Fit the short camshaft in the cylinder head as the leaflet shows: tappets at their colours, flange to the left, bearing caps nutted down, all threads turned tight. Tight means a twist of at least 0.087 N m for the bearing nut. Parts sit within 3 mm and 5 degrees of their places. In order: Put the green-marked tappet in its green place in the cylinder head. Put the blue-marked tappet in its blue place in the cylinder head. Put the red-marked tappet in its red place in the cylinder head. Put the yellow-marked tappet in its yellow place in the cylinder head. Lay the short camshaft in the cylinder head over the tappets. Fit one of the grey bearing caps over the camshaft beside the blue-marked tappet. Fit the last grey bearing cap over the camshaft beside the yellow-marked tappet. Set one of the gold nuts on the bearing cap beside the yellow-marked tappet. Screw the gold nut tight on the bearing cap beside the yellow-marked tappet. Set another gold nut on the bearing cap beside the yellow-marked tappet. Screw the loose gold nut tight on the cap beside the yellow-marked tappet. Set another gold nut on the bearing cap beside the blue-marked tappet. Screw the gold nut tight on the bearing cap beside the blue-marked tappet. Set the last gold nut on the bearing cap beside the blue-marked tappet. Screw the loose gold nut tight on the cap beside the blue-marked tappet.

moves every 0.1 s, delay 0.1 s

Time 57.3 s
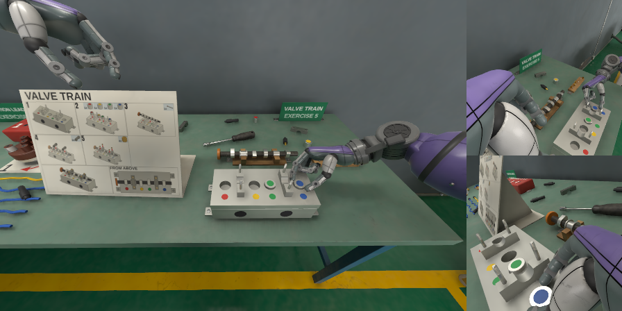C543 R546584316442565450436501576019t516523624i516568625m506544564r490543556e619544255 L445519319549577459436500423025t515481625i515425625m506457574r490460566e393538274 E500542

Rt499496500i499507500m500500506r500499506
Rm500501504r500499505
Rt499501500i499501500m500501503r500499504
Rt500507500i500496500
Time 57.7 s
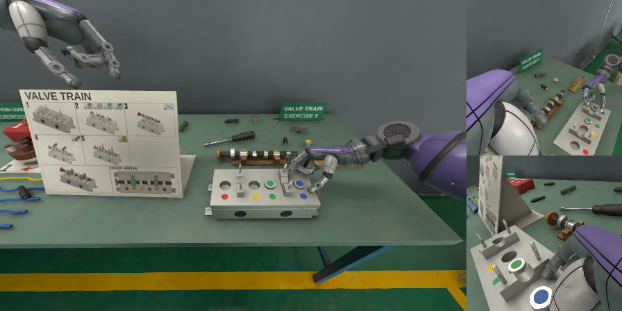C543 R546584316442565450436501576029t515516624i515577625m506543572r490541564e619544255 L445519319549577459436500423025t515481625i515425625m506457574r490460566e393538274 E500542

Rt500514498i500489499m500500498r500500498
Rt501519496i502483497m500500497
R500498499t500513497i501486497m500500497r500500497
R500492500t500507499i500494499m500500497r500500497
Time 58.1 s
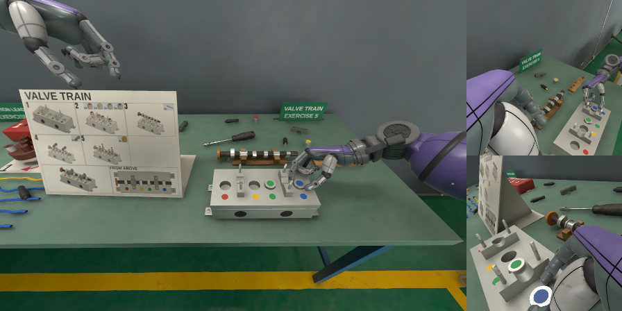C543 R546584316442565450436501576013t516527623i516567624m506544572r490541564e619544255 L445519319549577459436500423025t515481625i515425625m506457574r490460566e393538274 E500542

R498485504t499496501i499505501m500500497
R495478510t499489502i499511502m500500497r500500497e497492509
R488477521t499487502i499511502m500501504r500500505e491492520
R481481533m500500506
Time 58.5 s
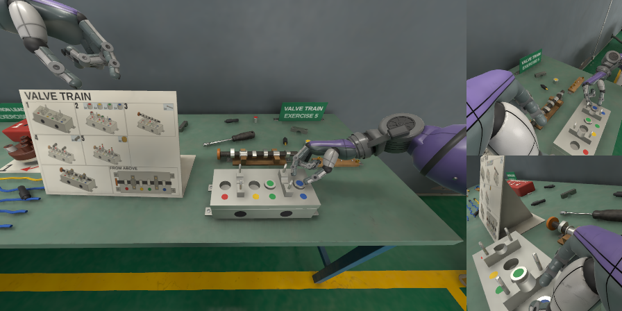C543 R545579317442565450436501577013t516528623i516568624m506544568r490541561e618543256 L445519319548577459436500423025t515481625i515425625m506457574r490460566e393538274 E500542

R484489527r500500505
hold
hold
hold
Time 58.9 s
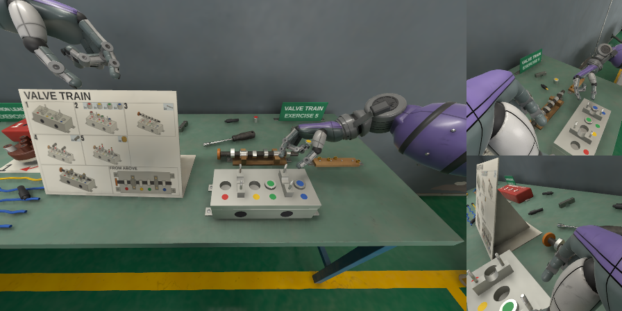C543 R540573326443565450435502576024t515520624i515574625m506544574r490540566e613542265 L445519319549577459436500423025t515481625i515425625m506457574r490460566e393538273 E500542

hold
hold
R500500500 B505500500
B516500500
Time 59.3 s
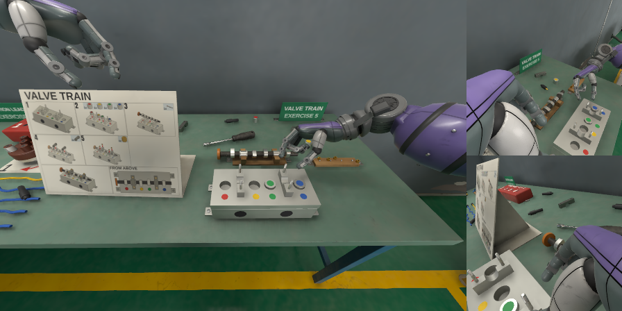C543 R540573326442565450436501576024t515519624i515574625m506544574r490540566e613542265 L445519319549577459436500423025t515481625i515425625m506457574r490460566e393538274 E500542

B532500500
B546500501
B556500501
B562500501
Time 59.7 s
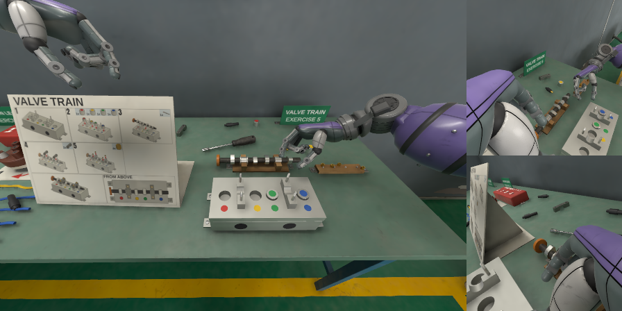C542 R540573327442565451436501577024t515519624i515574625m506544574r490540566e613542265 L445519319549577460436500423025t515481625i515425625m506457574r490460566e393538274 E500542

B563500501
B560500501
B554500501
B543500500
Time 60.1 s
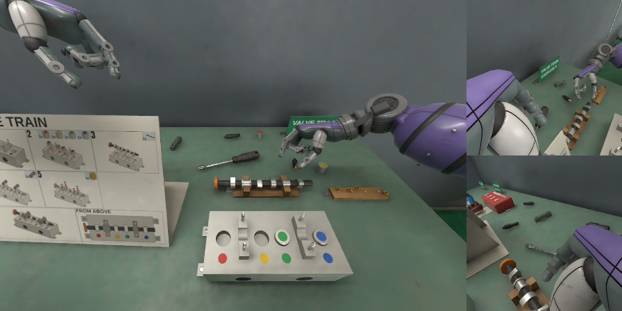C543 R540573326442565450436501576024t515519624i515574625m506544574r490540566e613542265 L445519319548577459436500423025t515481625i515425625m506457574r490460566e393538274 E500542

B529500500
B514500500
hold
hold
